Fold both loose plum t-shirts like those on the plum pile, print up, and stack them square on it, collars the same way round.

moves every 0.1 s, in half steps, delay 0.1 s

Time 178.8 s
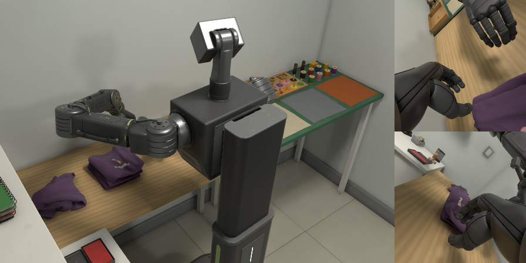C536 R476772587472594480420465451030t512518604i518560605m503561605r490561602l477563592e577726627 L437762598488599492434486427030t512482604i518439605m504439605r489439602l477438592e410695519

L429492399508492489500e481502383
L429498396505492493500e489502385
L429500396504490494500e495500389
L432502397504490494500
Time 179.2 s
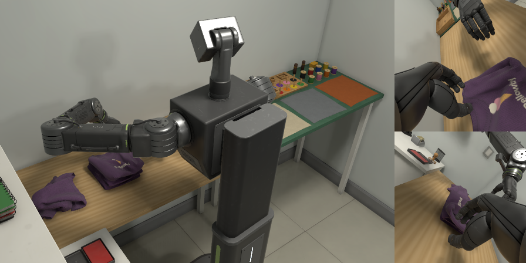C536 R476772587472594480420465451030t512518604i518560605m503561605r490561602l477563592e577726627 L426761583494600497436494424030t512482604i518439605m504439605r489439602l477438592e406695499

L433504399503490496500
L434506401503492496500
L437508402503492496500
L439510407503492496500
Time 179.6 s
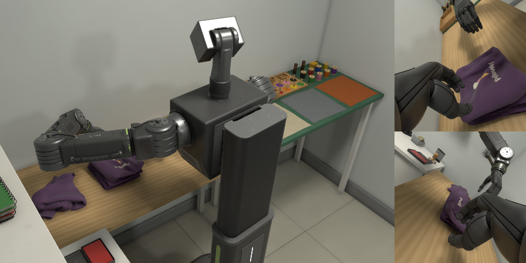C536 R476772587472594480420465451030t512518604i518560605m503561605r490561602l477563592e577726627 L416762569497600498439497421030t512482604i518439605m504439605r489439602l477438592e407696482

L443512410503492496500
L446512417501492497500
L452512425501494497500
L467508447
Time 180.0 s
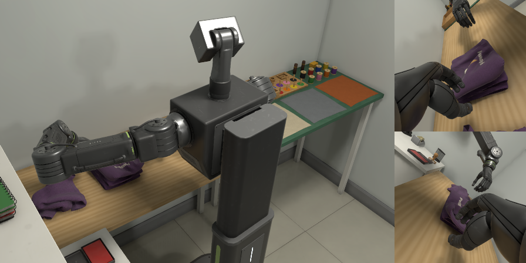C536 R476772587472594480420465451030t512518604i518560605m503561605r490561602l477563592e577726627 L406764555499600500443499418030t512482604i518439605m504439605r489439602l477438592e410696470

L482506469
hold
hold
hold
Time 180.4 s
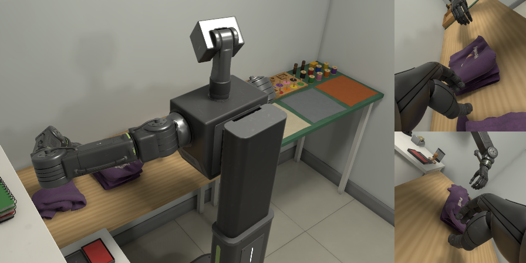C536 R476772587472594480420466451030t512518604i518560605m503561605r490561602l477563592e577726627 L402765548500600500444500417030t512482604i518439605m504439605r489439602l477438592e411696465

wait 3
L504498503
hold
L504496503
hold
hold
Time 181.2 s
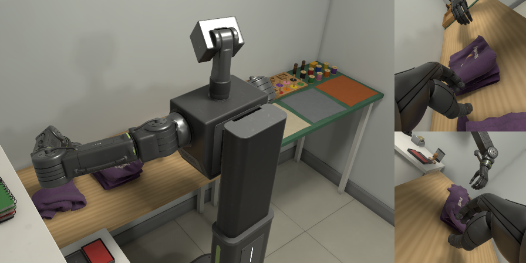C536 R476772587472594480420466451030t512518604i518560605m503561605r490561602l477563592e576726627 L402765549500600500444500417030t512482604i518439605m504439605r489439602l477438592e411696466

hold
R477498494501500497500t500498500i500502500m500501500r500502500l500501500 L519500506500504500500t501500500i500501500
R451498491505498496500t500497500i500503500m500502500r500503500l500503500 L534502515498510501500t501499500r500501500l500501500e493494517
R425500488506496495500 L546504522497516504500t501494499i500503499m500502499e491500527
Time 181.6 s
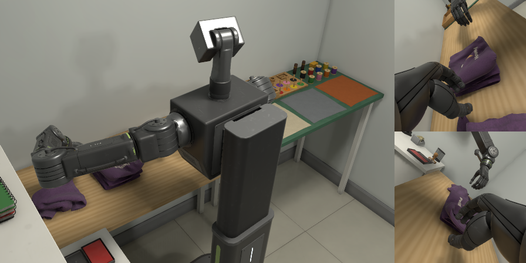C536 R475772587473594480420466451031t512518604i518561605m503561605r490562602l477563592e576726627 L403765549500600500443500418030t512482604i518440605m504439605r489439602l477438592e411696466

R416500488508496494500t500497500i500503500m500503500r500503500l500503500 L551506526495520504500t500498500i500501500m500502500r500502500e489500532
R413502487507496492500t500497500l500502500 L553510527495524504500t500495500i500503500m500502500
R417502485507494492500i500503500m500503500r500503500l500502500 L553512527495524504500t500501501i500500501l500501500
R426502485509494491500t500497500m500503500r500503500l500503500 L553516526495526504500t500495500i500502500m500501500
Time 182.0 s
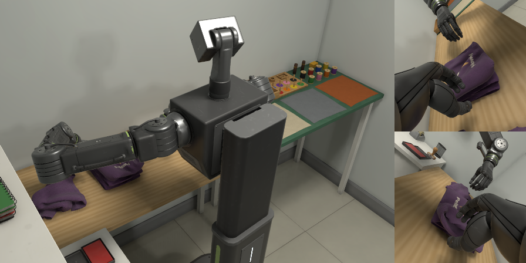C536 R462773585477596483420471448038t512514604i518564605m503564605r490565602l477567592e562728627 L411766553498600498435497424024t513478604i518442605m504441605r489441602l477439592e410696470

R438504486510494493500i500502500 L549520523494526505500t500501500r500501500l500502500
R452506488510494493500t501497500i500502500m500503500r500502500l500503500 L544524523494526505500i500501500
R468510489510496493500i500502500 L538528519494524505500
R480522492508496494500m500501500 L533538517494518505500
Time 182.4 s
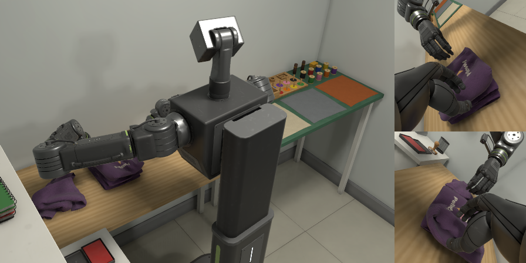C536 R452774583482597486420478444043t512512604i518567605m503568605r490568602l477570592e549729625 L418770557494600495425493434023t513478604i518443605m504442605r489442602l476440592e408698476

R488538493507498492500 L528546513495512507500
R493552495505500493500 L523554511495508507500
R497558495 L520554508496506506500e498518537
R501544497503500496500 L513542505
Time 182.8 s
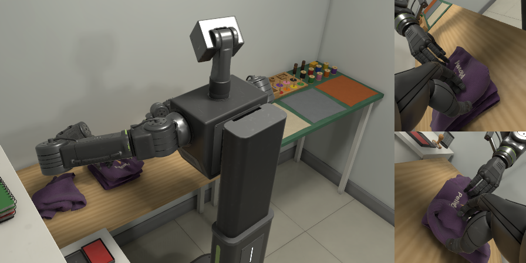C536 R449780582487599490420483442045t513511604i518568605m503568605r490568602l477571592e543730623 L421777559491599493421488440023t513479604i518443606m504442605r489442602l476441592e407700482

L508522503499502503500
R502508499502500499500 L505508502
Li500499500
hold
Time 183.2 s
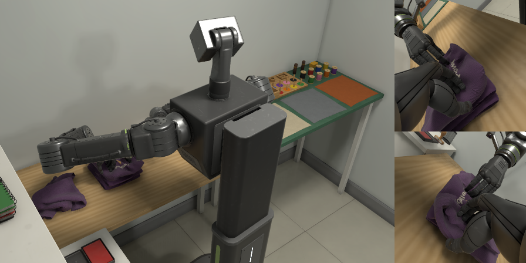C536 R449785582488599490420484442045t513511604i518568605m503568605r490568602l477571592e542732621 L423781559489599492420487441023t513479604i518443605m504442605r489442602l476441592e407702485

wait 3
R504500500i499500500
L502498499i500499500
hold
hold
R504500500t500501500r500498500l500498500 L505500502
R505500502499500503500t500506500i500497500m500499500r500495500l500494500 L506500504
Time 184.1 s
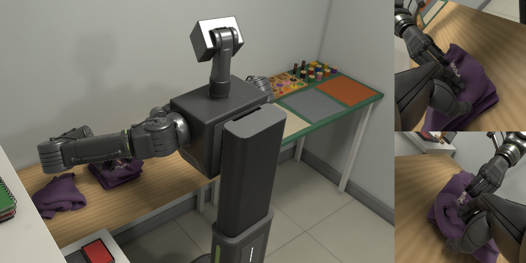C536 R449785582488599491420485442045t513511604i517568605m503568605r490568602l477571592e542732621 L423781559489599492420487441024t513479604i518442605m504442605r489442602l476441592e407702485

Rt500503500i501498500m500498500r500498500l500499500 L509500505
R506500504t500504500m500499500r500496500l500496500 L512500505
R505500502499500503500t500510499i500494500m500496500r500496500l500496500 L512500505
R506500504t501518497i500490499m500494499 L512500505
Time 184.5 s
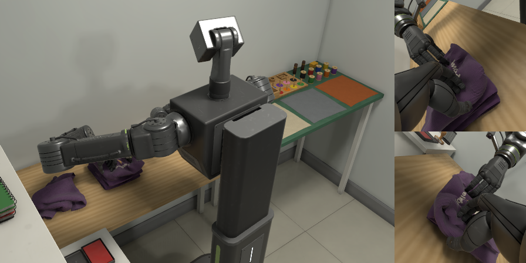C536 R450785582487599490420484442040t513514604i518567605m503567605r490565603l477567592e543732622 L423781560489599492420487441024t513479604i518443605m504442605r489442602l476441592e407702486

R505498502497500504500t501520495i500488498m500493498l500497500 L510500506
R506498504t501516496i500489498m500492499r500496500l500496500 L510500506i501499500
R508500503t501510497i500491498m500493499r500495500l500495500 L510500506
R508500503499500503500i500493499m500494500r500494500l500494500 L512500505
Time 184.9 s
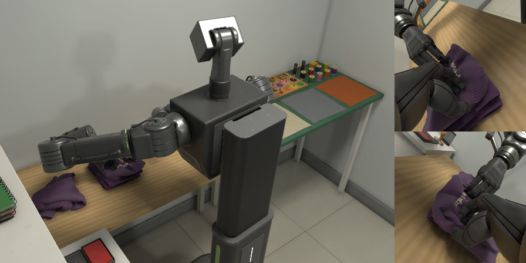C536 R450785583485598489420482442013t514533600i518556604m503561604r490561603l477562592e544732622 L425782561489599492420487441024t513479604i518443605m504442605r489442602l476441592e407702487

R507500501499500503500t500504499m500495499r500495500l500495500 L512500505
R505500502t500503500m500496500r500495500l500496500 L512500505499500503500i500499500
R505500502499500503500t500501500l500496500 L512500505
R505500502t499498501i500498500r500496499 L510500506
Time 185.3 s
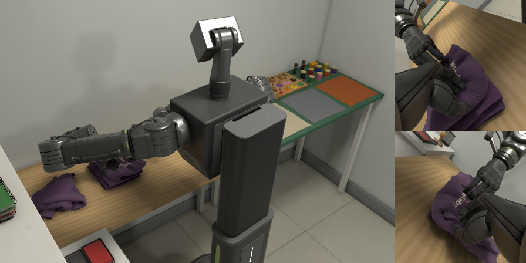C536 R451785583484598489420481443005t514536600i518553604m503555604r490555603l476556592e545732622 L426782562489599492420487441024t513479604i518442605m504442605r489442602l476441592e407703488

Rt499496502m500499501l500497500 L509500505i499499500
R504500500498500501500t499495502i500500501m500500501
R504500500t499496502r500498500
Rt500497501r500498500l500499500
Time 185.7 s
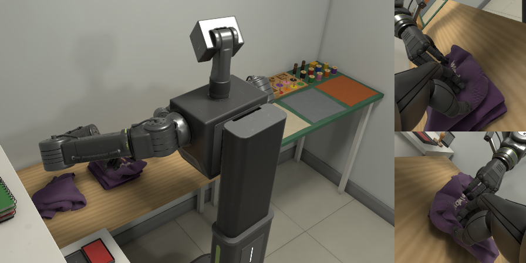C536 R451785584483598488421480443009t513532603i518552604m503554605r490551602l476552592e546733622 L427782563488599491420485441024t513479604i517442605m504442605r489442602l476441592e407703489

Rt500498501r500498500l500499500 Lm499500500
Rm500499500r500498500l501498500 Li500499501
Rt500498500
Rt500499500 Lm500500501
hold
Li501499500
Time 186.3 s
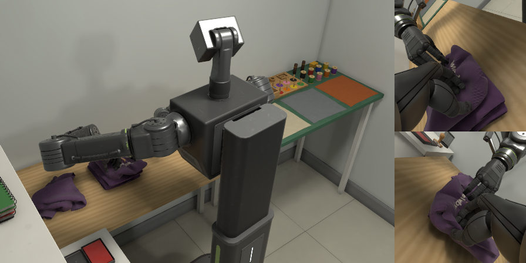C536 R451785584483598488421479443013t513528604i518553605m503554605r490549602l477550592e546733622 L427782563488599492420486441023t513479604i517442606m503443605r489442602l476441592e407703489

Rt500499500 L503496501
R502498499t500498500i500502500m500501500r500502500l499503500 L503484501
R502496499t500496500i500503500m500502500r500505500l499506500 L503470501
R502494499500498500500t500491501i500508501m500507501r500511500l499511500 L502458499m501499499
R504494498t500495501i500504501m500503501r500507500l500507500 L502454499499500498500t500501500l500499500
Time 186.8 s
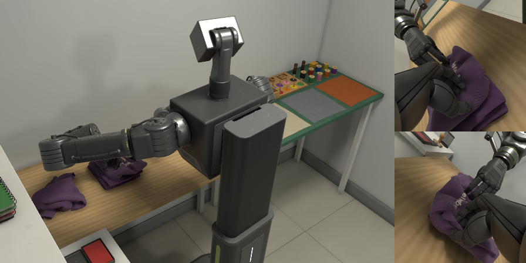C536 R451785584483598488421479443016t513526604i518554605m503554605r490551602l477552592e546733622 L427780563488599492420486441024t513479604i518442605m503443606r489442602l476441592e407702488

R504492500499500503500t500492500i500509500m500509500r500510500l500509500 L499458498501498497500
R507492501498500505500t500498500i500501500m500503500r500502500l501503500 L496464497503494496500m500499500r500499500
R513492505496502506500t500495500i500505500m500505500r500505500l501506500 L489472492505490496500
R523492506495502509500t500498500i500501500m500501500r500502500l500502499 L480476487505486493500t500501500l501499500
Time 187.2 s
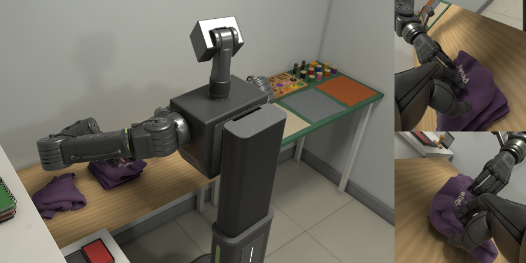C536 R451784584482598487421478442031t513518604i518561605m503562605r489561602l476562592e547732622 L427774563489599492421487441025t513479604i518442606m504442605r489442602l476440592e407700486

R534492510494502510500t500497500i500503500m500502500r500504500l500504499 L467480478507482492500r500499500
R545492514492502511500r500502500l500502500 L456482473507482492500t500502500i499499500m500499500l500499500
R555492518492502511500t500498500i500502500m500502500r500502500l500502500 L443486465507480492500t500501500l500499500e507488454
R563494520492502511500t500498500l500502500 L436488460505482493500t500501500i500498500m500498500r500499500l500499500
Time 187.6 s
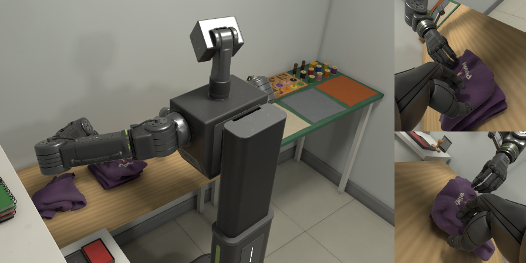C536 R455783585477596485422473444035t512516604i518564605m503564605r489564602l477566592e553733623 L422770560494600495426492434026t513480604i518441606m504441605r489441602l477439592e408699480

R567494523494502510500i500501500r500501500l500501500 L430490456506482495500t500501500l500499500
R570494524493502508500t500498500i500501500m500501500r500501500l500501500e575488508 L427492455506484495500r500499500l500499500
R570496524493502508500r500501500 L427494455506484495500
R566496521495502507500 L432496457505486496500
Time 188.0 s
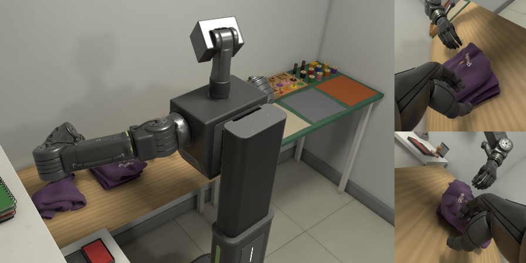C536 R464782588472594482423467446038t512514604i518565605m503565605r489565602l477567592e565732625 L413769555498600497431497427029t512481604i518440606m504440605r489440602l477438592e409697473

R547498515 L451496468
R529498508
R512500503498500501500 L489498492500498500500
hold
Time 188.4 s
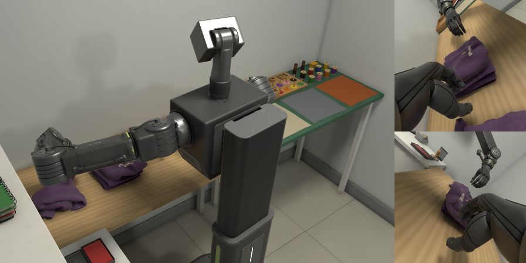C536 R473781591469593480423463448040t512513604i518565605m503565605r489566602l477568592e574731625 L403768549500600500437500423029t512482604i518440606m504439605r489439602l477438592e410697469

hold
hold
Li500499500
Lt513496501i500492500m500496501r500499500
Lt534479494i501471497m499481503r500490501l499496500
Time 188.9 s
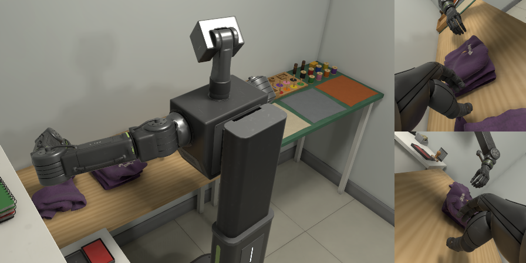C536 R473781591469593479423462448040t512513604i518565605m503565605r489566602l477568592e575731624 L402768549500600500437500422030t512482604i518439606m504439605r489439602l477438592e410697469

Lt544461481i503451485m500453496r499472500l495484497
Lt532448467i504454480m500441483r497454491l492473492
Lt504446461i503469481m501452479r497453482l492467484
Li502485487l494475483
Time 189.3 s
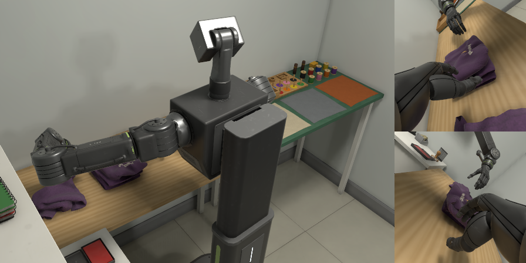C536 R473781591469593479423462448040t512513604i518565605m503565605r489566602l477568592e575731624 L402768549500600500437500422040t557449590i520395595m503397604r488413603l473423590e410697469

Lt488482487i501492493m500491491
Lt492495498r499492492l499494494
Rt501500500i500501500 Ll499497497
Rt513507501i500509500m500504501r500501500 Lt498499500m500499499
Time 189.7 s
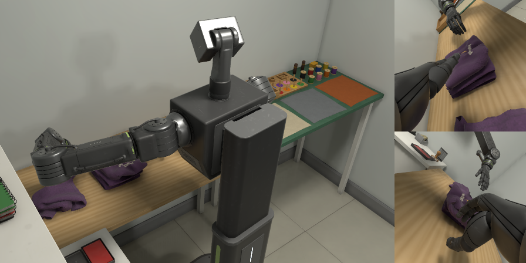C536 R473781591469593479423462448040t512513604i518565605m503565605r489566602l477568592e575731624 L402768549500600500437500422025t549413562i522380582m504372587r486382585l467398573e410697469

Rt534523495i502528495m500514502r499510501l499503500 Li500500499r500499499
Rt544541482i503542486m500542496r498529498l496513497 Li500501500
Rt533555467i504542480m501556483r497543489l493522492
Rt503557461i503529481m501542484r497539485l492526486 Lt501500500
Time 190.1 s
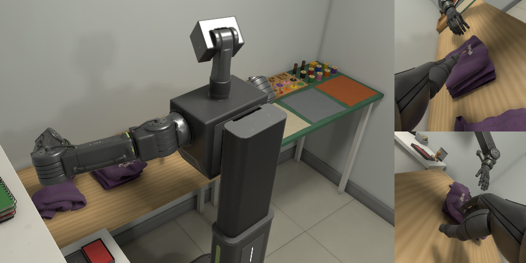C536 R473781591469593479423462448042t543531601i519590602m503581608r489576603l476571591e575731624 L402768549500600500437500422025t547413562i522380582m504371585r485378582l466397572e410697469

Rt489540471i502515487m501524483r498530481l494523483 Li500499500
Rt487520485i501507493
Rt493505497m500506494r500506493 Lt498500500
R502498499t497501501i500501499r500502497l499503497 L504500500502500499500t499500500
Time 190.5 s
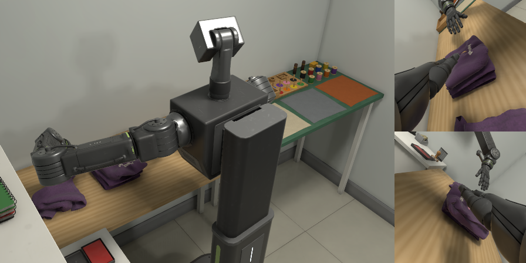C536 R473781591469593479423462448024t550586563i522619583m504626589r485620584l468600575e575731624 L402768549500600500437500422025t548413562i522379581m504371586r485378582l466397572e410697469

R496498493 L514504502506504495500i500499498
R489500486498502501500m500501499 L529512504513508489500
R479502479t499501499m500501498 L541522507520512481500
R470506475499504503500 L547534510524514477500i500499499
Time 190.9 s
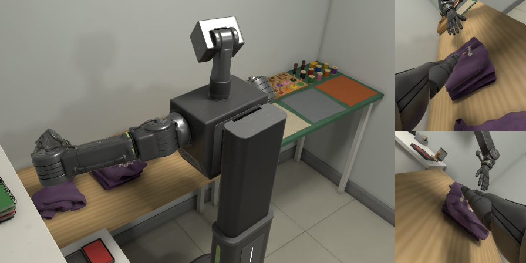C536 R473781591469593479423462448026t547587563i522620582m504629586r485622582l467603572e574731624 L404769549503600502436503424025t547413562i522380582m504371586r485378582l466397572e410698469

R462508472497504504500 L550546511528514475500
R456510470t501500500m500501498 L552558515528516475500
R454514469497504504500m500501498 L552566515528516475500i500499498
R452520470m500501499 L550570516526514476500
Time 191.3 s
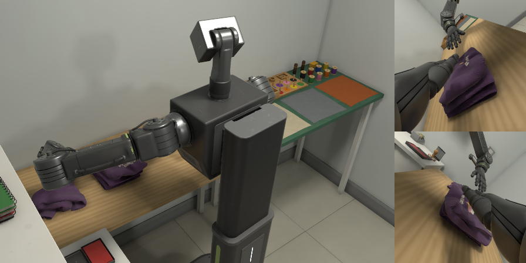C536 R468782587467592479423461450024t546588562i522620582m504628587r485622582l467603572e569734623 L410774551514598513432520429025t547413562i522379581m504371586r485378582l466397572e411703470

R453536472498502505500t501500500m500502497 L545574514523510478500
R455550475498502505500t499500500 L539574512518506482500i500499499e518576529
R469542482 L529556508i500499499
R483526488t499500500 L518532505506500495500
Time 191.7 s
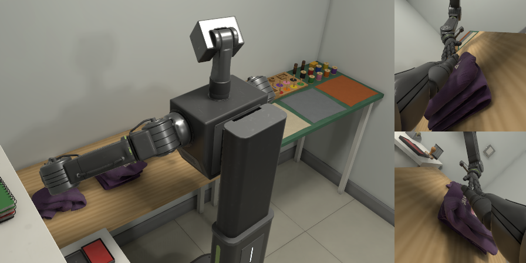C536 R459788582465591478423459451025t548587562i522620582m504628588r485622582l467603572e561739620 L419787554530592526431539439024t547413562i522380583m504371586r485378582l466397572e412713476

Rm500502497 Li500498498
Rt499501500
hold
Rt501500500
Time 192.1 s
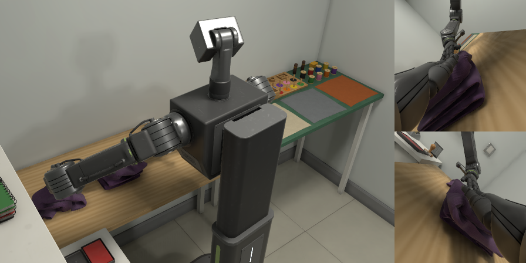C536 R457791581464591477423458452024t547587562i522620582m504627588r485622582l467603572e559741618 L421791555532591528432543441025t547413562i522379581m504371586r485378582l466397572e413718476

Rt501500500 L502500499
R503504501 L502504499
R503508501t499500500 L501508497
R503512501t499500500 L501510497e506516504
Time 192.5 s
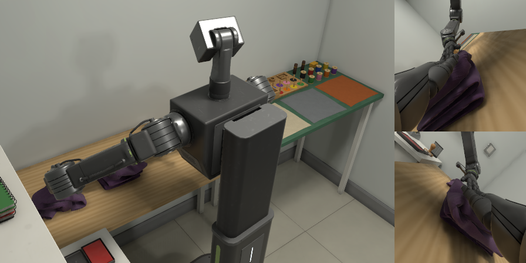C536 R457791581464591478423458452024t547587562i522620582m504627588r485622582l467603572e559741618 L421791555532591528432543440025t547413562i522379581m504371586r485378582l466397572e413718477

R503514501 L501512497e506518504
R503514501 L501514497e508520503
R503514501 L501514497e505518506
R503514501 L501514497498500501500e507518505
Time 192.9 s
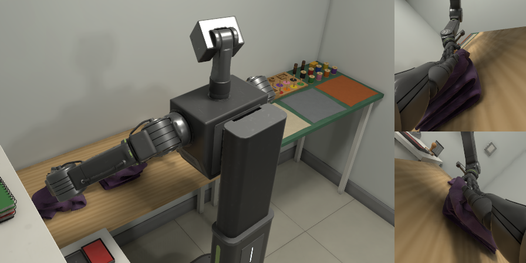C536 R457794581464591477423458452024t546587562i522620582m504627588r485622582l467603572e559742616 L420794554532590528432543440025t547413562i522379581m504371586r485378582l466397572e414720477

R503514501 L499514498e507518505
R502514499500498500500 L501514497e507518505
R503514501 L501514497e507518505
R503516501 L499514498e507516505
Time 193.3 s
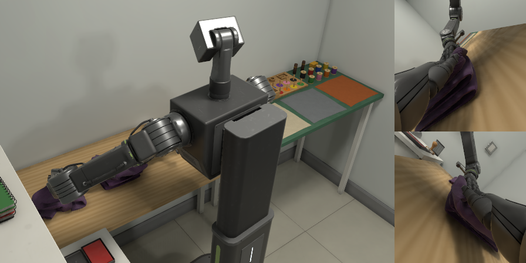C536 R457796581464591477423458452024t546587562i522620582m504627588r485622582l467603572e559743615 L420796554532591528432542440025t547413562i522379581m504371585r485378582l466397572e416723477

L501512497
L502508499i501500499
R502502499
Rm500503496
